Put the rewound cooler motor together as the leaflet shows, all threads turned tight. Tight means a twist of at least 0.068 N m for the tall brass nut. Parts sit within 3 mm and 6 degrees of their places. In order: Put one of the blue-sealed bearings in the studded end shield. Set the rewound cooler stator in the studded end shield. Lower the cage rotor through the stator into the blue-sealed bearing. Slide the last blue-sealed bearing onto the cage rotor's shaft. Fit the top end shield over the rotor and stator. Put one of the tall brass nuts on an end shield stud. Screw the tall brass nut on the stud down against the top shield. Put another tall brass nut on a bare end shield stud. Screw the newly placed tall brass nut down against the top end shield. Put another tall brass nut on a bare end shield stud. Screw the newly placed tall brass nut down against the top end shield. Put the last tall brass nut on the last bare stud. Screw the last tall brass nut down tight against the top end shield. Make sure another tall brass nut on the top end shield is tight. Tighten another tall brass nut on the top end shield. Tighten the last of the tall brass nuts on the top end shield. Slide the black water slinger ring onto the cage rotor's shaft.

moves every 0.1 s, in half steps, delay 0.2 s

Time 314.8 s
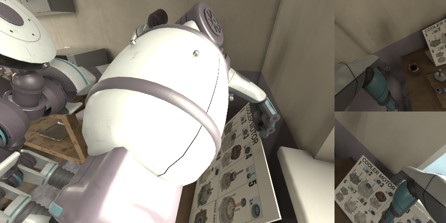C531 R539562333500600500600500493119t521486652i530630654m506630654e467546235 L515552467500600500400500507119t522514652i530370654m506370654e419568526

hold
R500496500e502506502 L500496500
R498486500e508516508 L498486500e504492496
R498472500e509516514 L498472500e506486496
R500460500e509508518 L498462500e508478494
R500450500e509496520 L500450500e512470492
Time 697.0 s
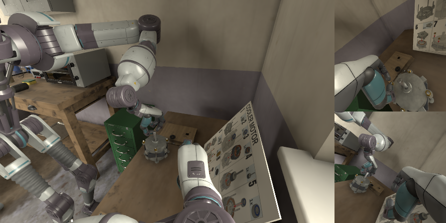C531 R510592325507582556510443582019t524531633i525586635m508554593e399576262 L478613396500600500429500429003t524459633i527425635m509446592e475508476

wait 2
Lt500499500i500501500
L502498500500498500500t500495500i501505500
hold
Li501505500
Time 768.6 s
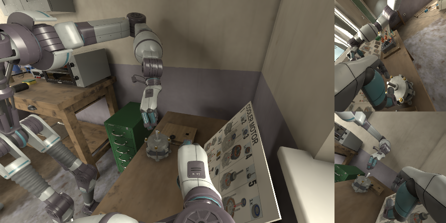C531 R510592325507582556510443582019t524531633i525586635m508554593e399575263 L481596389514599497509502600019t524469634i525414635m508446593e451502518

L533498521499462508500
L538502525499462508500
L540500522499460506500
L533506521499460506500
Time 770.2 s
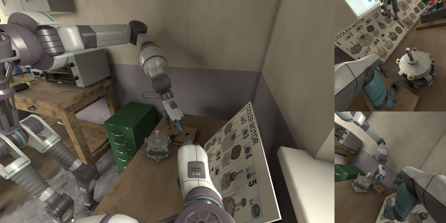C531 R510592325507582556510443582019t524531633i525586635m508554593e399576262 L502619404499600501438499578022t524471633i525413635m508446593e450513520

hold
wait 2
L500504500
L500510500
L500514500
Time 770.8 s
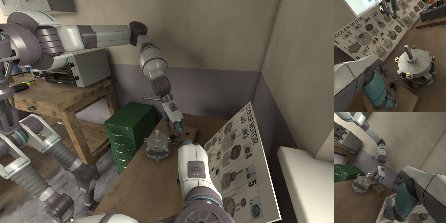C531 R510592325507582556510443582019t524531633i525586635m508554593e399575263 L502621403500600501438499578022t524471633i525413635m508446593e451515520

L500512500
L500512500
L500512500
L500512500
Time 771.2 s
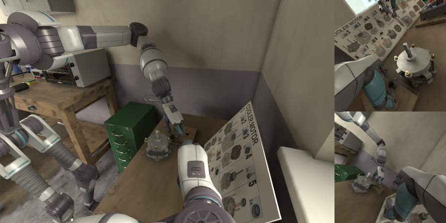C531 R510592325507582556510443582019t524531633i525586635m508554593e399575262 L502624403500600501438499579022t524471633i525413635m508446593e451516519

L500512500
L500510500
L500506500
hold
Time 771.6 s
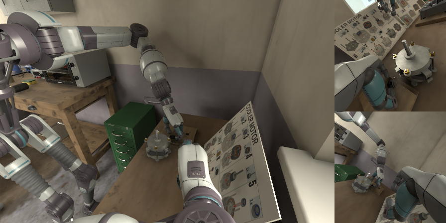C531 R510592325507582556510443582019t524531633i525586635m508554593e399575262 L502626403500600501438499578022t524471633i525413635m508446593e451517519

hold
Lt500498500i500502500
Lt500495500i500505500
hold
Li500505500
Lt500498500i500505500
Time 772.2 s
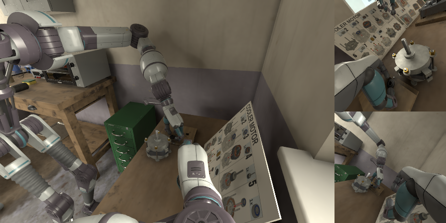C531 R510592325507582556510443582019t524531633i525586635m508554593e399575262 L502627403500600501438499578019t524470633i525415635m508446593e451518519

Li500505500
Lt500498500i501505500
Lt500497500i501505500
Lt500501500i500501500
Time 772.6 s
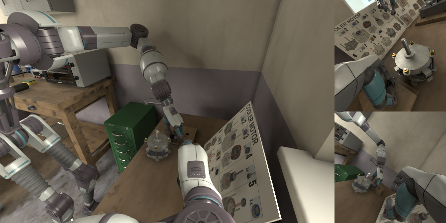C531 R510592325507582556510443582019t524531633i525586635m508554593e399575262 L502627403500600501438499578012t524466633i526421635m508446593e451518519

L500502500t500498498i500503498m500500499
Lt501495497i501505497m500501496
L500502500t501493497i501506497
Lm500500496
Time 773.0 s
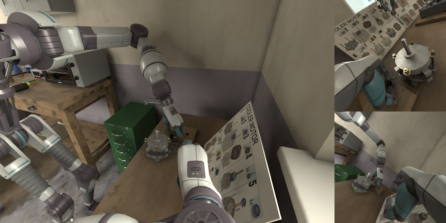C531 R510592325507582556510443582019t524531633i525586635m508554593e399575262 L502627403500600500438499578011t524466633i526423635m508446592e451518519

Lm500500496
Lm500500496
Lm501500496
hold
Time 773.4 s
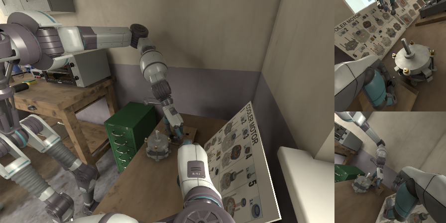C531 R510592325507582556510443582019t524531633i525586635m508554593e399575263 L502627403500600500438499578011t525465633i526422635m508446587e451518519

Lm500500496
hold
L500500500m500499497
L500498500
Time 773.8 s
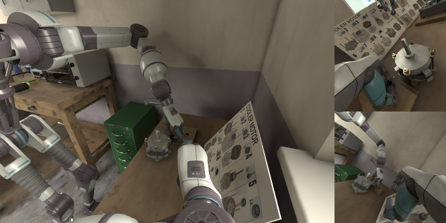C531 R510592325507582556510443582019t524531633i525586635m508554593e399575263 L502627403500600500438499578010t525465633i526422635m509446583e451518519

L500492500
L500486500m500499499
L500476500
L500464500
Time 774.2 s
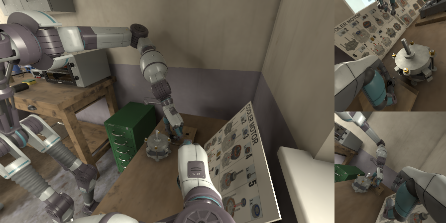C531 R510592325507582556510443582019t524531633i525586635m508554593e399575262 L502626403500600500438499578011t525465633i526422635m509445580e451518519

L500448498
L497430494e491466509
L490418487e491462509
L478410473500498500500e495464505
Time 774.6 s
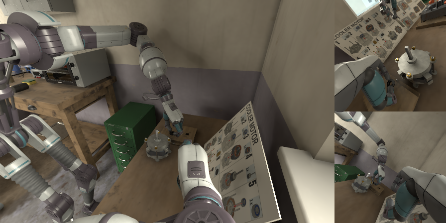C531 R510592325507582556510443582019t524531633i525586635m508554593e399575262 L502621403500600500438500578011t525465633i526422636m509444579e450515521

L459416455500496500500e505472491
L445434439500494500500e517478479
L440454432500494500500
L444472435
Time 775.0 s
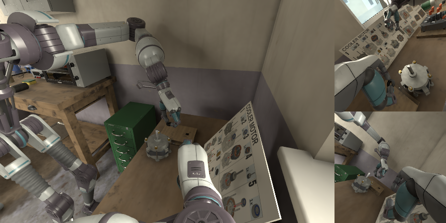C531 R510592325507582556510443582019t524531633i525586635m508554593e399575263 L499604400500600500437500578011t525465633i526422636m509444579e449508522

L454488448500496502500
L474510472
L488522490
L498518500
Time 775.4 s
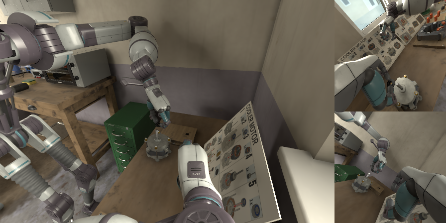C531 R510592325507582556510443582019t524531633i525586635m508554593e399575262 L487595387500600500435500576011t525465633i526422636m509444579e454507515

hold
hold
L500500498
hold
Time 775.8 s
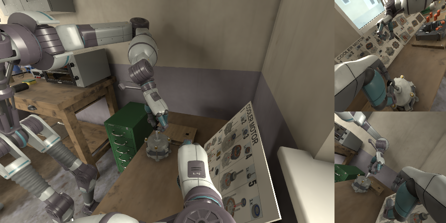C531 R510592325507582556510443582019t524531633i525586635m508554593e399575262 L484598385499600500434499575011t525465633i526422636m509444579e455509514

hold
L500504502500500498500
L500508502
L500512502499500496500
